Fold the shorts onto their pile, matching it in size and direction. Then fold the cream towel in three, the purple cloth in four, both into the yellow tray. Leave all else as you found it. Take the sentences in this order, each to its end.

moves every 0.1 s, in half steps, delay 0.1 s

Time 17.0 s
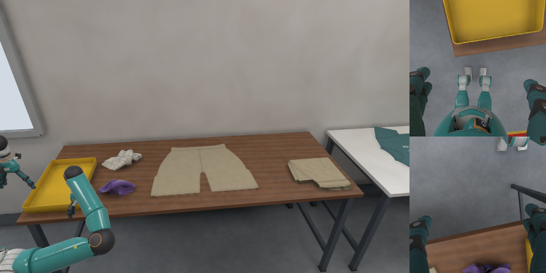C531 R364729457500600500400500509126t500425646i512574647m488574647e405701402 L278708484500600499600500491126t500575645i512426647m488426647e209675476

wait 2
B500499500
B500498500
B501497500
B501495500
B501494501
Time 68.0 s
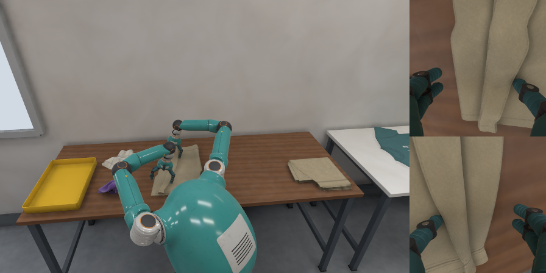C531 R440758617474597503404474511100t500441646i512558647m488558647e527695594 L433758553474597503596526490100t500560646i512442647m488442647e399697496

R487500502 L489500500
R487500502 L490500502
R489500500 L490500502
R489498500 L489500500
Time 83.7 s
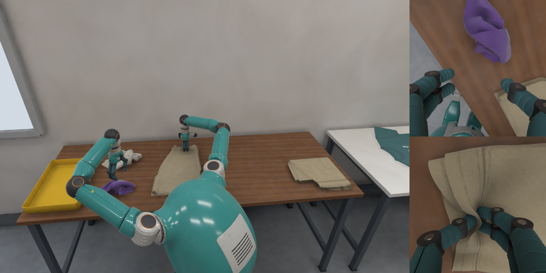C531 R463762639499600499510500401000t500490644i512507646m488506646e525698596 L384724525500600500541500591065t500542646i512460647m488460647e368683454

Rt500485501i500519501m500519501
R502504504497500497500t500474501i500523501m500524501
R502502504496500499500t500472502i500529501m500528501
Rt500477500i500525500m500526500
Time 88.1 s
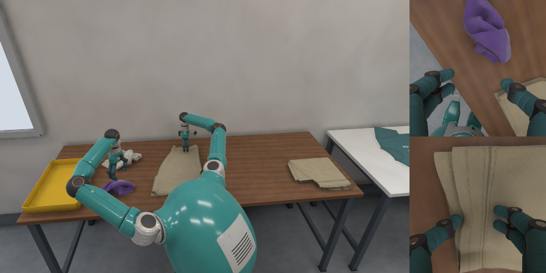C531 R463761641501599489510489401049t500466646i512532647m488532647e519700597 L384724525500600500541500591065t500542646i512460647m488460647e368683454

Rt500498500
R500498500
R500500500499500499500t500501500
hold
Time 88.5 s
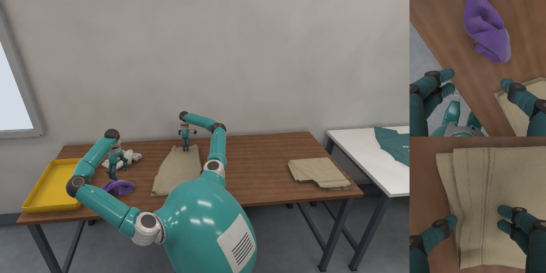C531 R463760641501599489510489401056t500462646i512536647m488536647e519699597 L384724525500600500541500591065t500542646i512460647m488460647e368683454

hold
hold
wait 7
R501504499504500501500
R500508497507500501500
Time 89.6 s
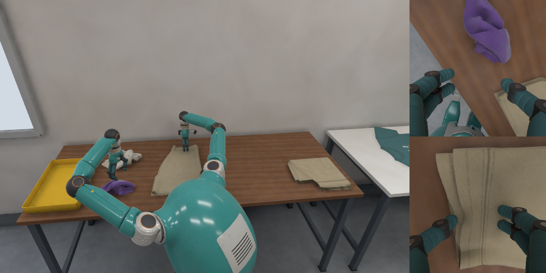C531 R463760641501599489510489401056t500463645i512536647m488536647e518699597 L384724525500600500541500591065t500542646i512460647m488460647e368683454

R501510496507500501500
R501510496507500501500
R501506499
hold
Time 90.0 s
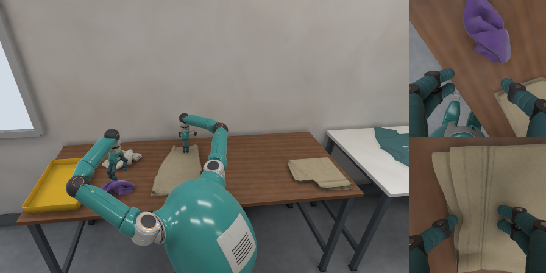C531 R463762640501600495510495401056t500463645i512536647m488536647e522699597 L384724525500600500541500591065t500542646i512460647m488460647e368683454

hold
R500502500
R500504500
R500506500
R500508500
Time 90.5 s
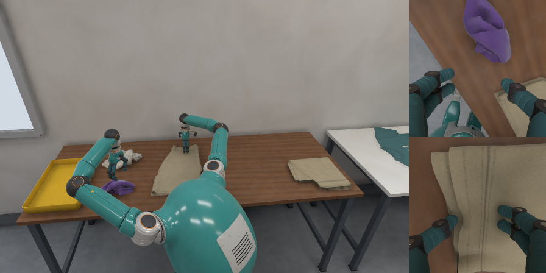C531 R463762640501600495510495401056t500463645i512536647m488536647e522699597 L384724525500600500541500591065t500542646i512460647m488460647e368683454

R500510500
R500510500
hold
hold
Rt500499501
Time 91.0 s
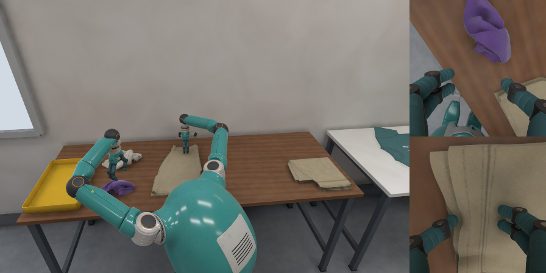C531 R463763640500600495510495401056t500463645i512536647m488536646e522699597 L384724525500600500541500591065t500542646i512460647m488460647e368683454

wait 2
R501510499t500504500i500495500m500495500
R501508496t500505500
R501508496i500495500m500495500
R501508496t500505500i500495500m500495500
R501508496t500504500i500495500m500495500
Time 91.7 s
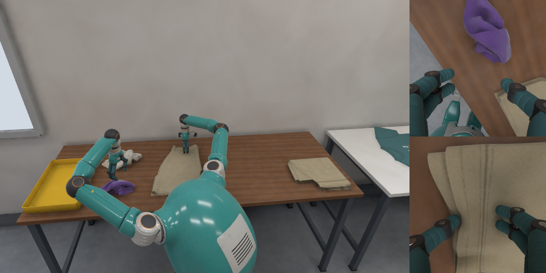C531 R463763639500600495510495401049t500467645i512532647m488532647e523699597 L384724525500600500541500591065t500542646i512460647m488460647e368683454

R500508494t500504500i500495500m500495500
R501508493496500499500t500504500i500495500m500495500
Rt500504500i500495500m500495500
R501508496t500504500i500495500m500495500
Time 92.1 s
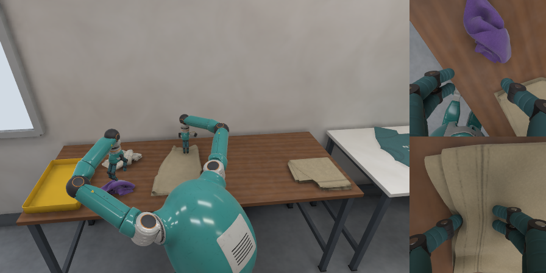C531 R463763638500600494510494401041t500469645i512528647m488528647e523699596 L384724525500600500541500591065t500542646i512460647m488460647e368683454

R501508493496500499500t500504500i500495500m500495500
Rt500504500i500495500m500495500
R501510496496500499500t500504500i500495500m500495500
R501510493494500497500t500499501i500495500m500495500
